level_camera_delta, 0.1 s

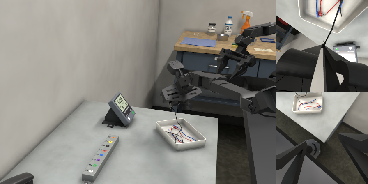R 370 409 1291, -47 82 -31, -57 -2 82, 66. L 143 480 1145, -28 73 62, -89 5 -46, 5. Camera 1440, 2 36 93, 100 -4 0

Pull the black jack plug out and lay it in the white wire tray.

R500500500500500500500 L496532502495498498495
